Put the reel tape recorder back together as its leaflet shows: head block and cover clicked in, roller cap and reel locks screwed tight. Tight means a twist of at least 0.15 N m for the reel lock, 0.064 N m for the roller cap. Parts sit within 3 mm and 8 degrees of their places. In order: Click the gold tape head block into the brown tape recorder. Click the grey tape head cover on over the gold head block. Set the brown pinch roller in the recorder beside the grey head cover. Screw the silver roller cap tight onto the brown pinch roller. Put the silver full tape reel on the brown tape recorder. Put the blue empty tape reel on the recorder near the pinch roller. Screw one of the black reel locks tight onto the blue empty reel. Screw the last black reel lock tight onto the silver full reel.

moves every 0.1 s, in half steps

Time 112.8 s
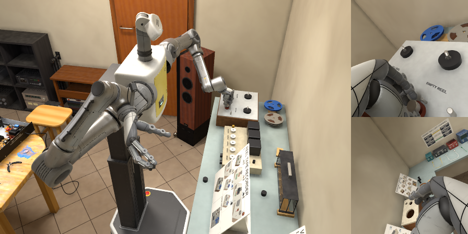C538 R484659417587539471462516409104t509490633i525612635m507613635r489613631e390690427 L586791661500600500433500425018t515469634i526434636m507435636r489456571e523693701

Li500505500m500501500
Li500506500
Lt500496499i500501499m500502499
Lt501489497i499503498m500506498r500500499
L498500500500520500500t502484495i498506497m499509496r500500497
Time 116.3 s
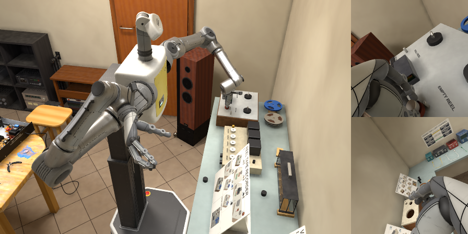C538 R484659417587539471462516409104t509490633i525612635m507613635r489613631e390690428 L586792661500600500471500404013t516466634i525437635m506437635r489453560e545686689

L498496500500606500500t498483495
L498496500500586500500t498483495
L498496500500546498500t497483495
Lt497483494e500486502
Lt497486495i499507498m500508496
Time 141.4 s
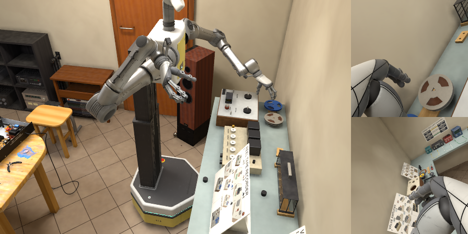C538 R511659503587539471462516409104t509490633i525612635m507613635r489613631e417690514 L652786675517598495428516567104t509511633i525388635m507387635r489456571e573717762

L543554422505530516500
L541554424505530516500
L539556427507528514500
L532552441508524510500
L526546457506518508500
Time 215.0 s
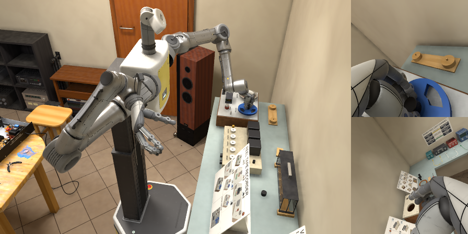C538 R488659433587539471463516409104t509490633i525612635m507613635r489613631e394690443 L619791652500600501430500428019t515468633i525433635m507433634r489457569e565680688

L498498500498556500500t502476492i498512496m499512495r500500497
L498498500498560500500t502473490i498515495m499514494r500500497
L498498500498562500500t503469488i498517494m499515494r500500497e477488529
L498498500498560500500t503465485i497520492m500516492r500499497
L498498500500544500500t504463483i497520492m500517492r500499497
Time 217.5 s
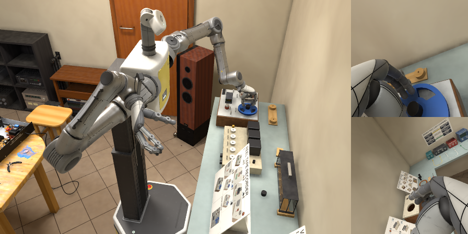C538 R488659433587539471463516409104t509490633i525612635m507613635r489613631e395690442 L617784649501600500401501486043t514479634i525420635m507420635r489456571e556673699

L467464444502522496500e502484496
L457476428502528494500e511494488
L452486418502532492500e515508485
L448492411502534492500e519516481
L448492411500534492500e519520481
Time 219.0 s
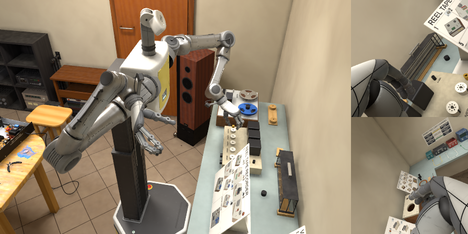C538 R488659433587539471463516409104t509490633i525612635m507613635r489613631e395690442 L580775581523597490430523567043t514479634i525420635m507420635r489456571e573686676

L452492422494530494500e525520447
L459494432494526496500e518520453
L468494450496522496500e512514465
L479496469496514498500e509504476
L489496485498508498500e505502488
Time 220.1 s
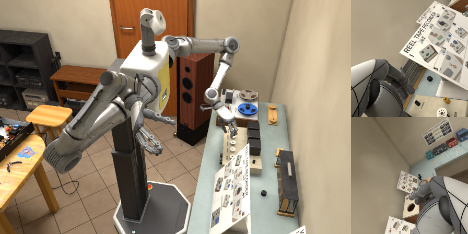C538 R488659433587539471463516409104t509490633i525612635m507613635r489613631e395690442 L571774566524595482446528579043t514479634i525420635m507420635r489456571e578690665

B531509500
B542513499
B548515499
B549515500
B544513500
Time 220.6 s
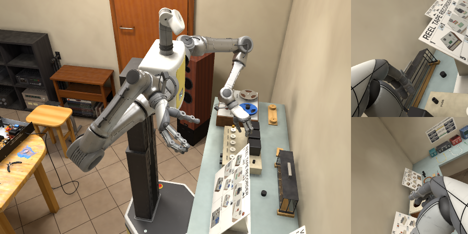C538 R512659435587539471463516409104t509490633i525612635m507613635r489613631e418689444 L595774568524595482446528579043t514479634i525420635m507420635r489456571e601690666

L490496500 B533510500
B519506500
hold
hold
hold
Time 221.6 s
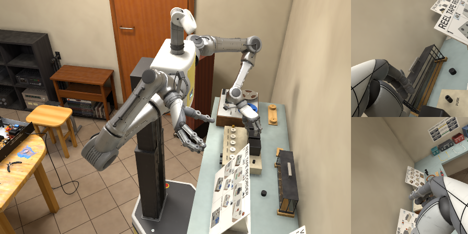C538 R521660435587539471463516409104t509490633i525612635m507613635r489613631e427690445 L604774568524595482446528579043t514479634i525420635m507420635r489456571e610690667

hold
hold
L502504492500504500500
L505510478502508502500
L506520456504514504500
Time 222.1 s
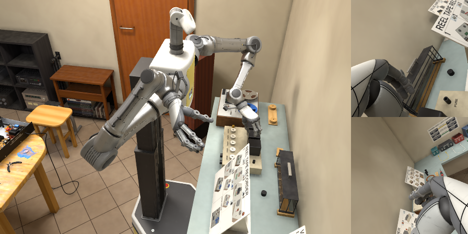C538 R520659435587539471463516409104t509490633i525612635m507613635r489613631e427690445 L604775566523596482448528581043t514479634i525420635m507420635r489456571e611690665

L507528438506520504500e521498437
L508536422508526506500e522500417
L510540410510528506500e520500407
L510542404510530506500e515506399
L510542404510530504500e509508396
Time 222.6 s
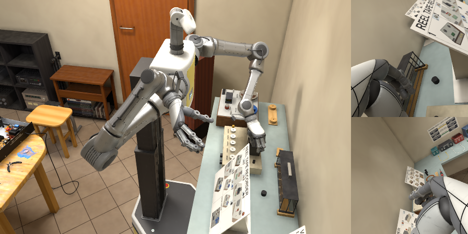C538 R520659435587539471463516409104t509490633i525612635m507613635r489613631e427690445 L607784547515598485464519591043t514479634i525420635m507420635r489456571e616691643

L510542406510530504500e503510398
L510540406510532504500e497510398
L510542404510532504500e489516393
L512542404510530502500
L510544408510530500500
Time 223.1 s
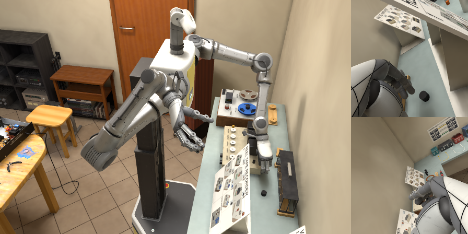C538 R520659435587539471463516409104t509490633i525612635m507613635r489613631e427690445 L610796521507599492491508599043t514479634i525420635m507420635r489456571e615694614

L510546412510528500500
L507544428508524500500
L504540446506520500500
L503532470502512498500
L501522486500506498500
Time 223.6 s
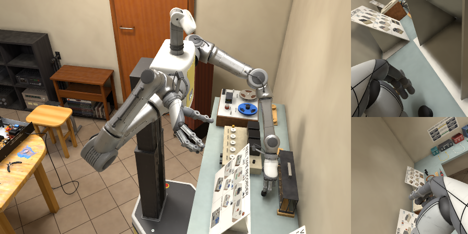C538 R520660435587539471463516409104t509490633i525612635m507613635r489613631e427690445 L612809502504600499514500599043t514479634i525420635m507420635r489456571e605705593

L500512498
hold
hold
hold
L498506502t500498500i500502500m500502500
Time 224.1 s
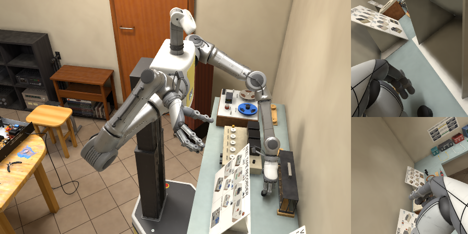C538 R520659435587539471463516409104t509490633i525612635m507613635r489613631e427690445 L612811500505600499516500599043t514479634i525420635m507420635r489456571e604707592

L498514504500502500500t500493500i500503500m500503500
L500526504t500499500i501500500m500500501
L500534504t500496500i500502500m500502500
L498534504t500502500i500500501m500501500
L498532504i500501500m500501500
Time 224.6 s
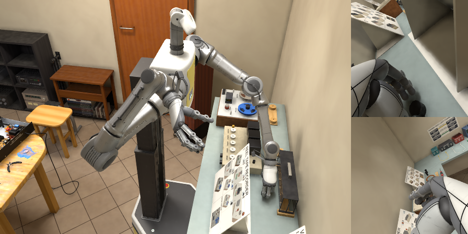C538 R520659435587539471463516409104t509490633i525612635m507613635r489613631e427690445 L612819501505600499517500599037t514475634i525422636m507422635r489456571e600715591

L498524504
L498516502
hold
hold
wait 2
Lt500499500i500501500m500502500
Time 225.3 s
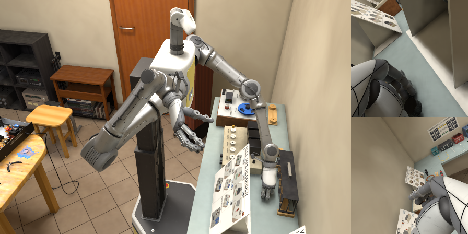C538 R520660435587539471463516409104t509490633i525612635m507613635r489613631e427690445 L612823501505600499517500599039t514477634i526422635m507422635r489456571e597719591

L500498504500498500500t501496500i500504500m500505500
Lm500505500
Li500504500m500505500
Lt500497500i500504500m500505500
Li500504500m500505500
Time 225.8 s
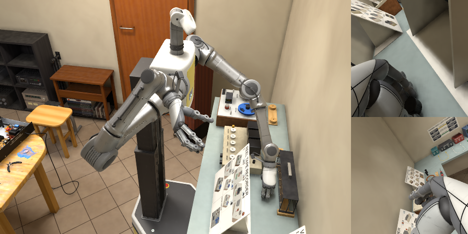C538 R520659435587539471463516409104t509490633i525612635m507613635r489613631e427690445 L613823501505600499516500599027t515472634i526429635m507430635r489456571e597719591

Lt500497501i500504500m500505500
Lt500497501i500504501m500505500
Lt500501500i500504500m500501500
L498498502i500506500
Lt501496499i500502499m500502499
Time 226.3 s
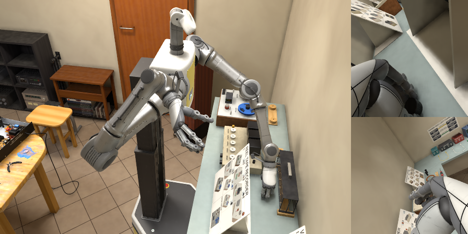C538 R520660435587539471463516409104t509490633i525612635m507613635r489613631e427690445 L613823501505600499516500599023t515473634i526434636m507433636r489456571e597719591

Lt501487498i499503499m500506498r500500499
Lt502481496i499505498m499508497r500500497
Lt502485496m499507497
L498496502t501484496i499508498m499508497r500500497
L498486504t501484496r500500497
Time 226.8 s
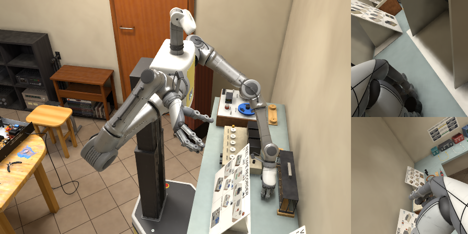C538 R520659435587539471463516409104t509490633i525612635m507613635r489613631e427690445 L612823501505600499516500599020t515470634i526433636m506434636r489456568e597719591

L500472506t501484495i498508497m500509496r500500497
L499454516500496500500t501483495i498508497r500499497
L501440530500488500500t501483495r500499497
L504430552500480500500t501482495i499509497m500509496r500499497
L505426568500474500500t502480494i498510497m500510496r500499497
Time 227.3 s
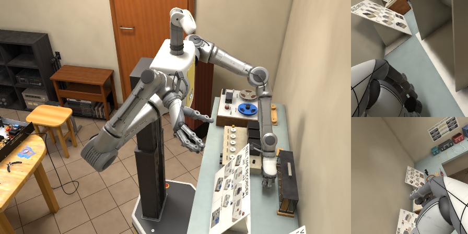C538 R521660435587539471463516409104t509490633i525612635m507613635r489613631e427690445 L613808509506600500505500600020t515470634i526434635m507434635r489455562e607704598

L506428582500468502500t502479494m500511496
L506434590500464502500t502479494r500499498
L506436594500464502500t501479494r500499499e529420563
L506436594500464502500t501479494m499511495
L508436592500462502500t501479494
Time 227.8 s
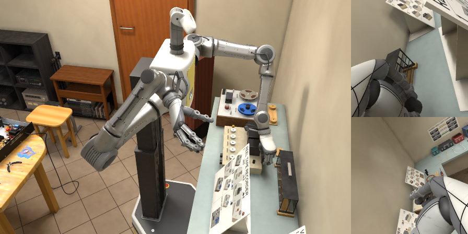C538 R520659435587539471463516409104t509490633i525612635m507613635r489613631e427690445 L615792529505600500476501597020t515470634i525434636m507434636r489454560e617682617

L508438594502462502500t501479494
L508438594502462502500t501479494e505428562
L508438594502462502500t501479494e501434568
L508438592502462502500t501479494e496454584
L508438594502462500500t501479494e491474604
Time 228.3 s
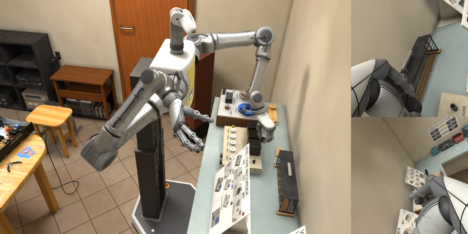C538 R520660435587539471463516409104t509490633i525612635m507613635r489613631e427690445 L617773556503600501441501581020t515470634i525434636m507434636r489454560e618666638

L508446598500464500500t501479494e485478605
L507454600500464500500t501479494e479486605
L509466605502462502500t501479494e473494601
L509480609502462502500t501479494e470494595
L509492611500462500500t501479494e466496587
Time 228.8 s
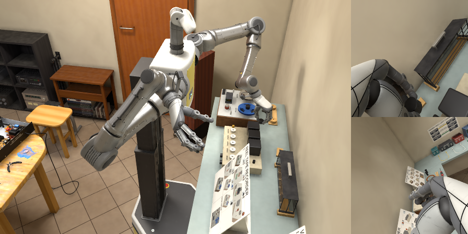C538 R520659435587539471463516409104t509490633i525612635m507613635r489613631e427690445 L619764583502600502417501556020t515470634i525434636m507434636r489454560e611662666

L509500613500462500500t501479494e462500584
L509502615502462502500t501479494e452516596
L511502615502462502500t501479494
L509504617500462500500t500479494
L509502613500464500500t500479494e443494573
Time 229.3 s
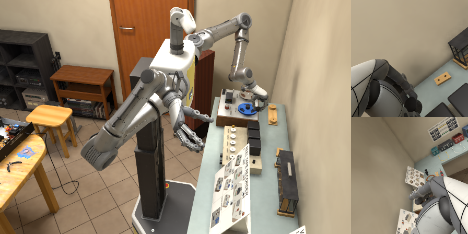C538 R520659435587539471463516409104t509490633i525612635m507613635r489613631e427690445 L621764613500600501403500524020t515470634i525434636m507434636r489454560e598665690

L509506613500464500500t500479494e443490563
L509510611500462500500t500479494e439500565
L509514611500462500500t500479494e437508561
L509518611500462500500t500479494
L509520611500462498500t500479494i499510497
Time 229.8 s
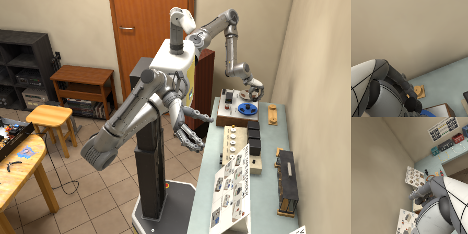C538 R520659436587539471463516409104t509490633i525612635m507613635r489613631e427690445 L624768642500600500401500490020t515470634i525434636m507434636r489454560e581664707

L509522611502462498500t500479494
L507522608500464500500t500479494e461494524
L507522608500462500500t500479494e465490522
L509520607500462500500t500479494e469494519
L507522608500462500500t500479494e469498519
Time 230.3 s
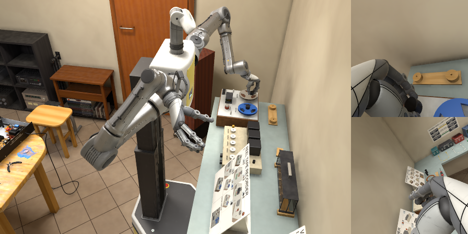C538 R521659436587539471463516409104t509490633i525612635m507613635r489613631e427690445 L626774671499600500410499456019t515469634i526434636m507434636r489454560e570663714

L507524606500464498500t500479494e471506517
L507526600502466498500t500479494
L506528584502468500500t500479494
L503528564500474500500t500479494
L502526538500482498500t500479494
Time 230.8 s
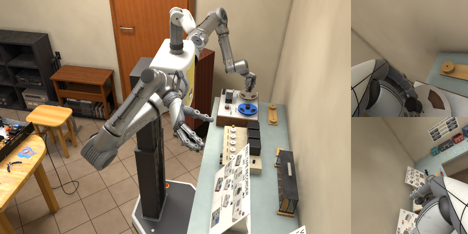C538 R521659436587539471463516409104t509490633i525612635m507613635r489613631e427690445 L628782694500600499426499433019t515469634i526434636m507434636r489454560e566665717

L501520518502490498500t500479494
L498510506t500479494
Lt500479494
Lt500479494
Lt500479494
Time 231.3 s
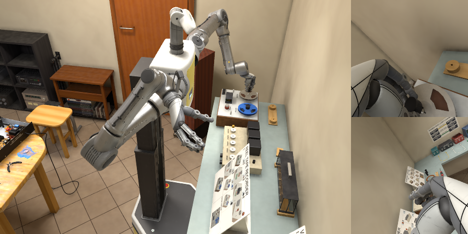C538 R520659436587539471463516409104t509490633i525612635m507613635r489613631e427690445 L628784695500600500428500431019t515469634i526434636m507434636r489454560e567667716

Lt500479494
Lt499479494
L498500498t499479494
Lt499479494
L498498498t499479494
Lt499479494
Lt499479494
Lt499479494m499512495
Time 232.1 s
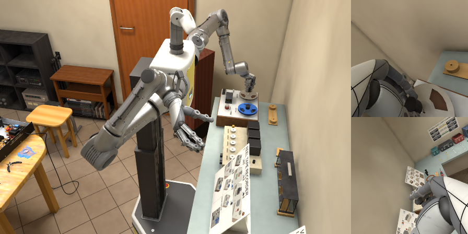C538 R521659436587539471463516409104t509490633i525612635m507613635r489613631e427690445 L628784695500600500428500431019t515470634i526434636m507434636r489454560e567667716

Lt499479494
Lt499479494e488512507
Lt499479494e479520513
Lt499479494e475524515
Lt499479494e479518513
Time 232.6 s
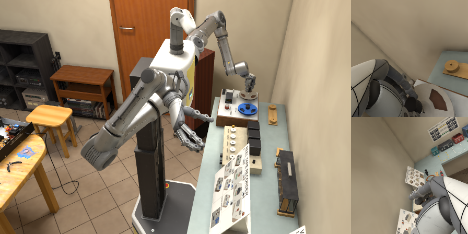C538 R520659436587539471463516409104t509490633i525612635m507613635r489613631e427690445 L628784694500600500428500431019t515470634i526434636m506435636r489454560e564670718

Lt499479494e481518511
Lt499479494e477522513
Lt499479494e479522511
Lt499479494e479522511
Lt499479494
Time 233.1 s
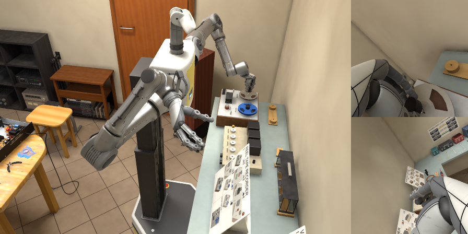C538 R521659436587539471463516409104t509490633i525612635m507613635r489613631e427690445 L628784695500600500428500431019t515470634i526434636m506435636r489454560e559676721

Lt499479494
Lt499479494
Lt499479494
Lt499479494
Lt499479494
L500504502t498479494
L500512502t498479494
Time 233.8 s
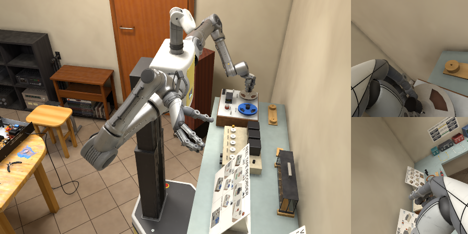C538 R520659436587539471463516409104t509490633i525612635m507613635r489613631e427690445 L628784695500600500428500431019t515470634i526434636m506435636r489454560e558677721

L500518502t498479494
L500518500t498479494
L500516502t498479494
L498512500t498479494
Lt498479494
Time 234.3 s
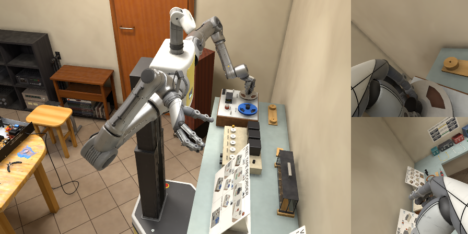C538 R521659436587539471463516409104t509490633i525612635m507613635r489613631e427690445 L629789695500600500428500431019t515470634i526434636m506435635r489454560e559680721

L498500500t498479494
Lt498479494
Lt498479494
Lt498479494
L498502500t498479494
L498506500t498479494
L498504500498500500500t498479494
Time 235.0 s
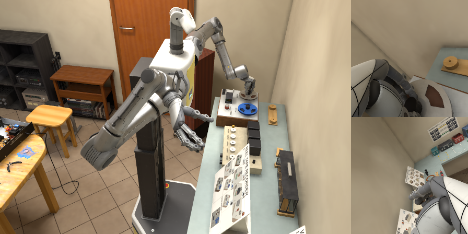C538 R520659436587539471463516409104t509490633i525612635m507613635r489613631e427690445 L629790695500600500428500431019t515470634i526434636m506435635r489454560e559681720

L498500500498502500500t498479494
L500502500500534500500t498479494
L502500500500576500500t498479494
L502500500500600498500t498479494i498509497
L502500500498606498500t498479493m501510495
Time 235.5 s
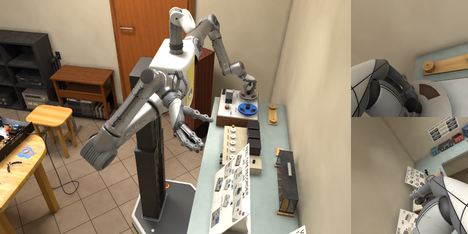C538 R520659436587539471463516409104t509490633i525612635m507613635r489613631e427690445 L629790695500600500405500469019t515471635i526435635m506436635r489454560e554677723

L500500500498592500500t498478493
L500500498498574500500t498478493
L498500498500564500500t497478493
L498500500500568500500t498478494m499509496
L498500500500584500500t498478494e466580504
